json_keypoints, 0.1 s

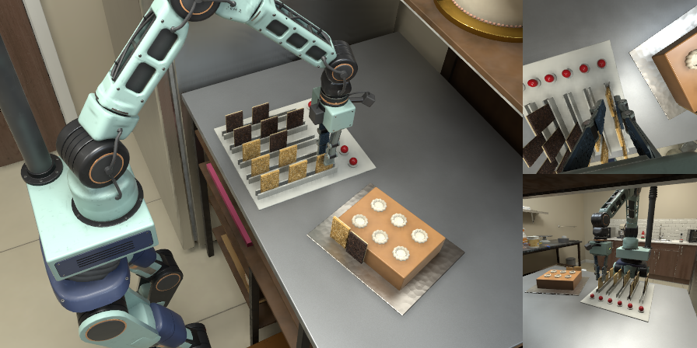R 551 -22 83, -1 0 -100, -1 -100 0, 22. Base. Camera 6 -821 1140, 27 58 -77, 91 -42 1
{"arm": {"points": [551.7, -21.8, 203.5, 551.0, -0.9, 83.5, 550.8, -43.0, 83.5]}, "base": [0.0, 0.0, 0.000]}

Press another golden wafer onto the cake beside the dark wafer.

{"arm": {"points": [550.7, -22.3, 203.5, 550.0, -8.4, 83.5, 549.9, -36.5, 83.5]}, "base": [-0.1, 0.2, 0.000]}
